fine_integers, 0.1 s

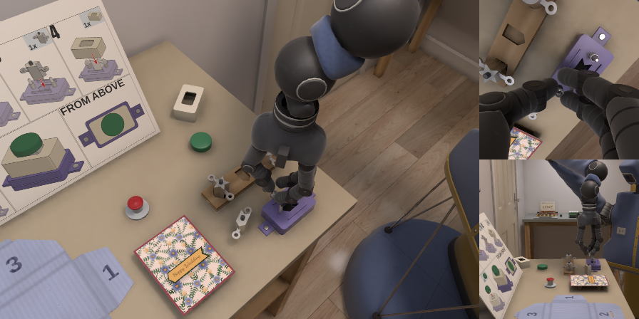R 648 71 86, 1 0 -100, -95 30 -1, 0, tips 0 -12 177, 15 7 177, -15 12 179. Base. Camera 745 438 665, -5 -59 -81, -100 0 6
64841,7131,8583,-18523,25298,-69,0,0,-1219,17671,1517,721,17702,-1517,1243,17861,0,0,0

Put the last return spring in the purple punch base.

63422,8379,8290,-18539,25310,24,0,0,-884,17555,1517,689,17688,-1517,676,17665,0,6,0
